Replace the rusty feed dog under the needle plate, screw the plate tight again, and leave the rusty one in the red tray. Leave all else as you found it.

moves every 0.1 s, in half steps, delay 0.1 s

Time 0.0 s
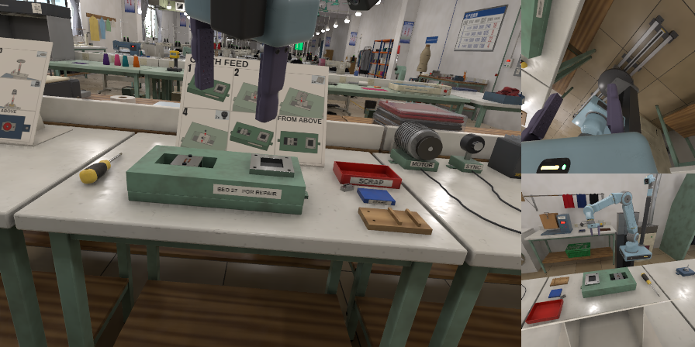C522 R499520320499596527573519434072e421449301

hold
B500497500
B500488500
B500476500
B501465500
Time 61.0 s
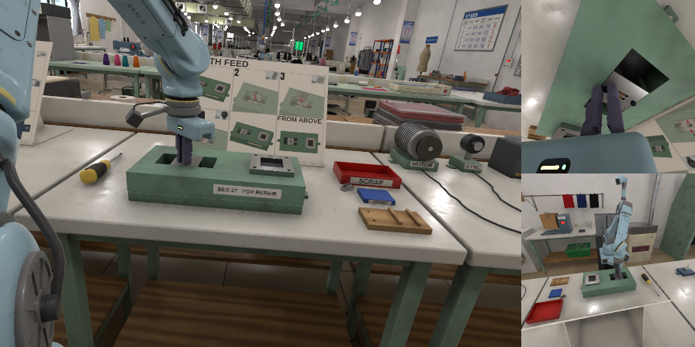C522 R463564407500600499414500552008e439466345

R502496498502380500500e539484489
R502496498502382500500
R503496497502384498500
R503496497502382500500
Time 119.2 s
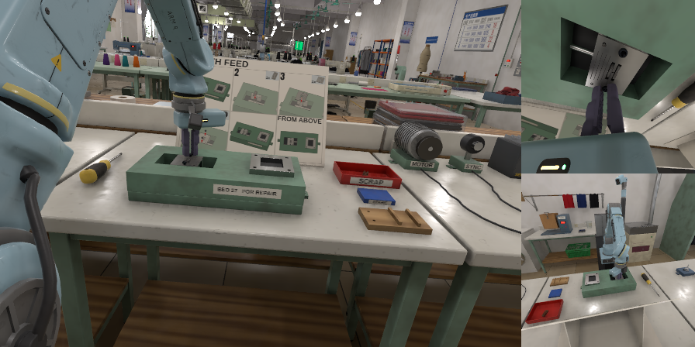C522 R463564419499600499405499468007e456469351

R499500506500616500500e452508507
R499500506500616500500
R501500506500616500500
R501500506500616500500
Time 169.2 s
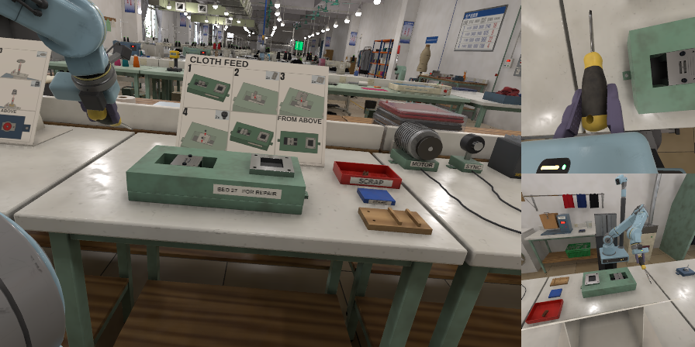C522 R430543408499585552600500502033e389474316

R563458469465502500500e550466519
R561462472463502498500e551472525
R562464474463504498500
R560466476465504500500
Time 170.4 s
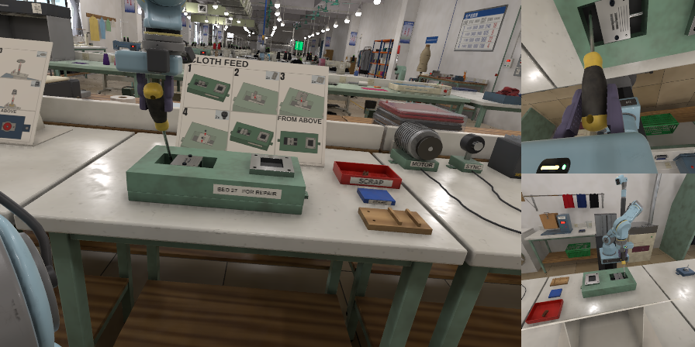C522 R457537398500600500600500499032e410469334

hold
R499492523
R501484547
R501480559
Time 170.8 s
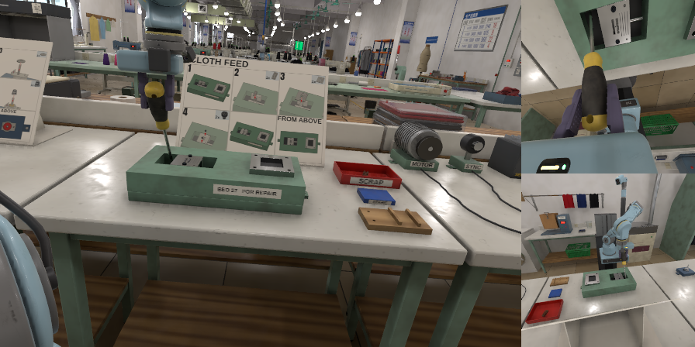C522 R457535403500600499600500499033e412471337

R500478564
R502482561
R501488559
R501492551
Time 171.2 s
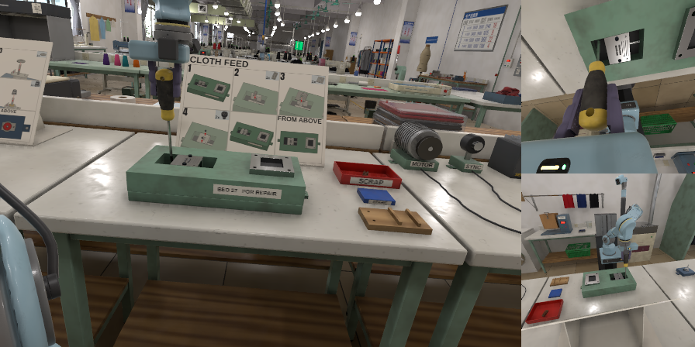C522 R457531416500600498600500499031e417475346

R502492543
R502486516
R500478490
R499470486504494501500
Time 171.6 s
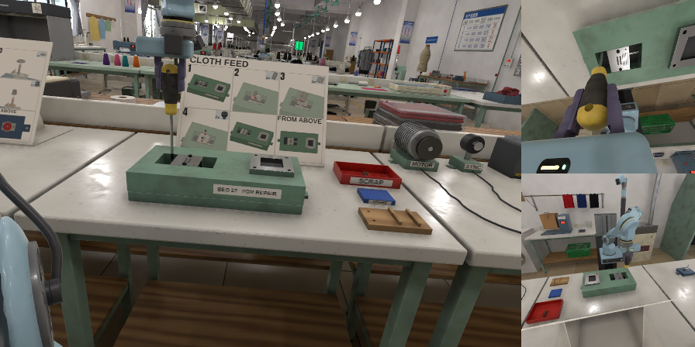C522 R457528420500600500600500499031e419476348

R499468496502480500500
R499474506500448500500
R498478509498418500500
R498480511500402500500
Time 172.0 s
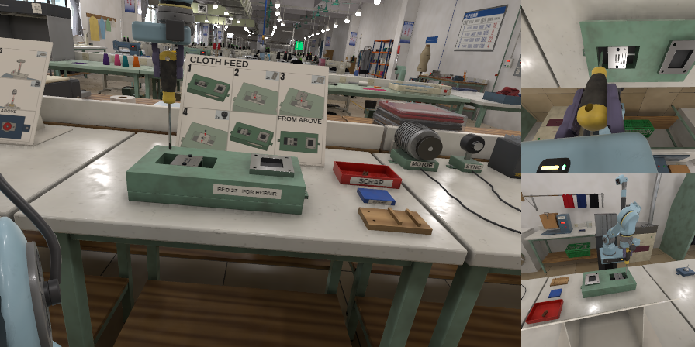C522 R457523420500600500593500536031e425471346

R494482510500398500500
R494486508500396498500
R493492506500394498500
R494496499500394500500
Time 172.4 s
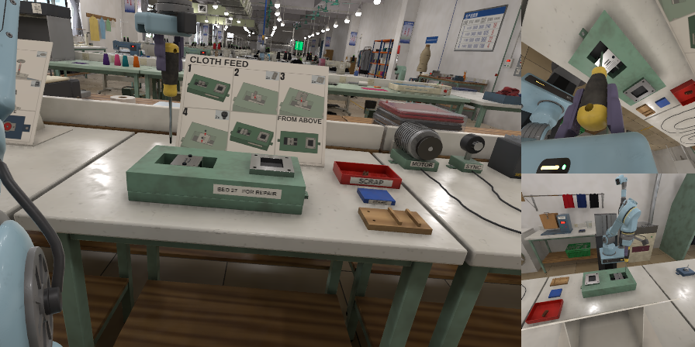C522 R456520422500600500540500592031e433466344

R495498497500394500500
R494498493500392500500
R494500491500394498500
R497498486500392498500
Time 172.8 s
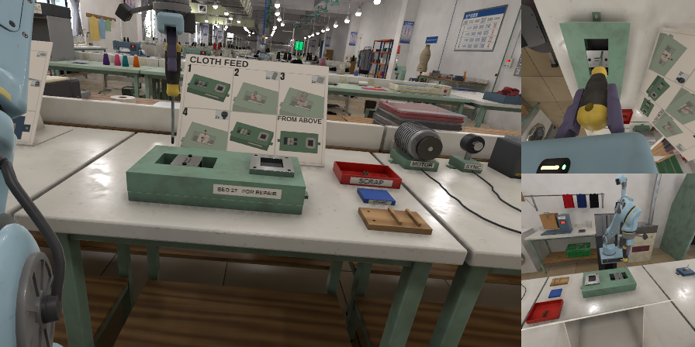C522 R455520421500600500460500592031e439462340

R497500486498394500500e519484483
R498498484500396500500e519484483
R500500482500394498500
R505498478500392498500
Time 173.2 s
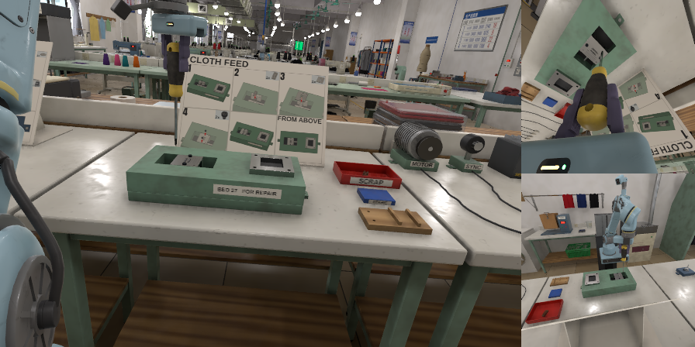C522 R454520417500600500406500535031e444459337

R508500480500394500500
R508500482500402500500
R509498484500416500500
R508498488500436500500
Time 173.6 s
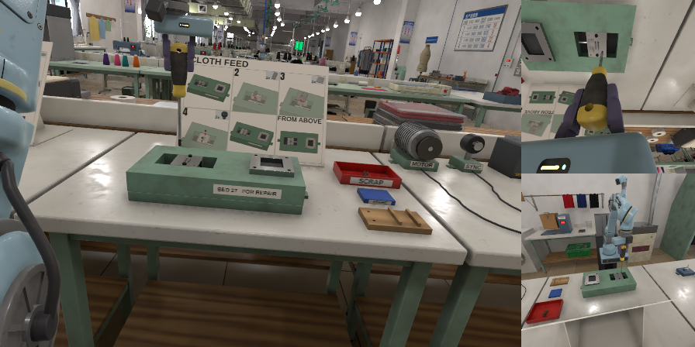C522 R456520413500600500405500469031e449456333

R506500492502456500500
R503500495500476500500
R503498497500488500500
hold
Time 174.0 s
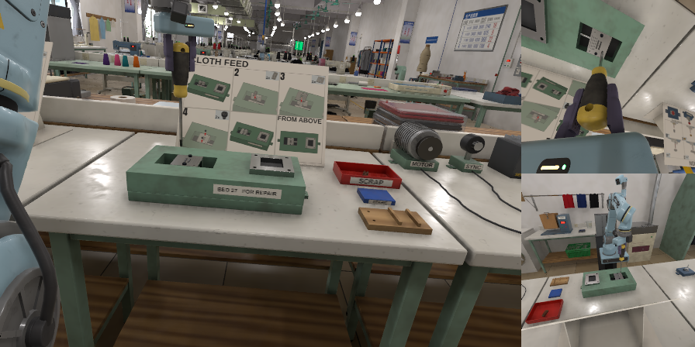C522 R457520412499600500418500442031e452455331

R500500500500498500500
hold
hold
hold
R509512510502500500500
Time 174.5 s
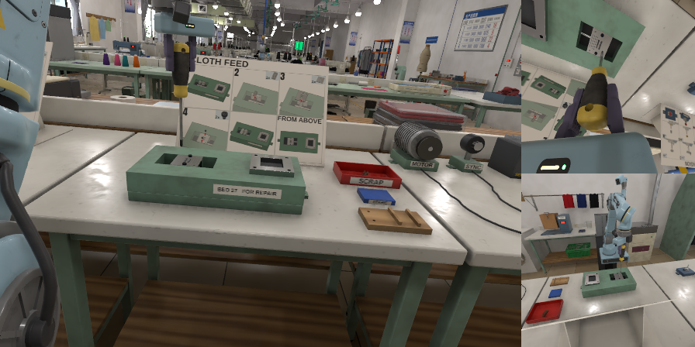C522 R457520412499600500419499442031e452455331

R515522521
R516524523502500500500
R510516516
R506508509502500500500
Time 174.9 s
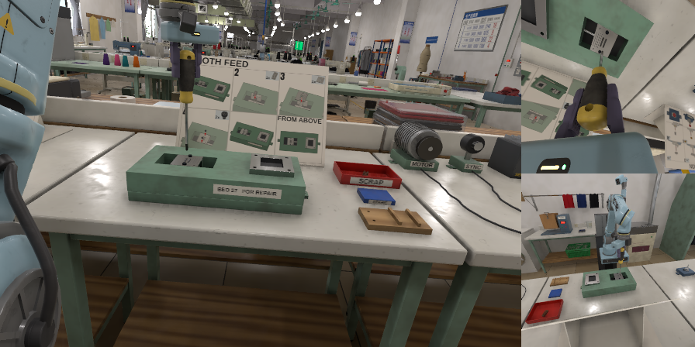C522 R460524416500600501419500441031e452457335

R503504505
hold
hold
R500500500
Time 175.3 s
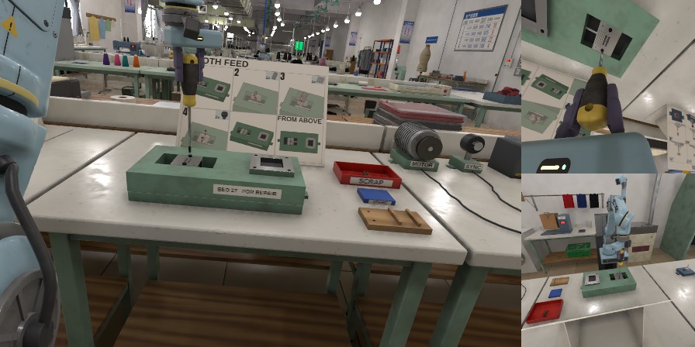C522 R460525417500600502419501441031e453458336

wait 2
R500504500502500500500
R500508502
R500512502
R500514500500506500500
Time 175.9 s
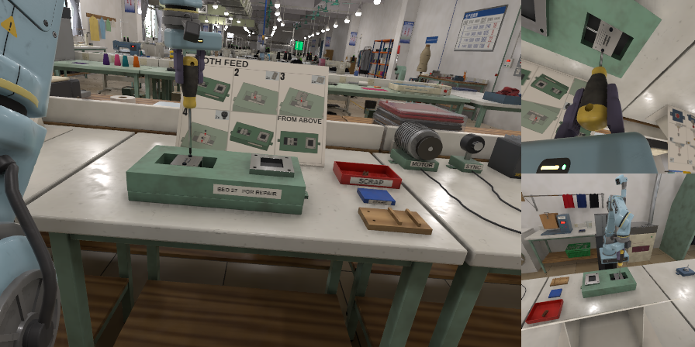C522 R460526417500600503419502441031e453458336

R499510504500540500500
R496508511500576500500
R497508513500594500500
R501508512500598500500e469514517
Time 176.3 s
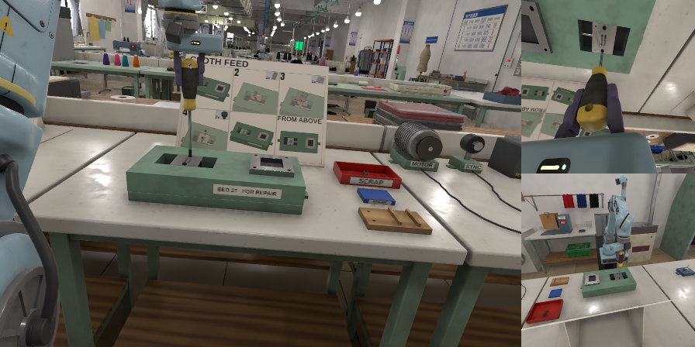C522 R460527419501600503401501485031e449459338

R503508514500598500500e468518520
R505508513498596500500e472518521
R507508511500596500500
R509510510498598500500
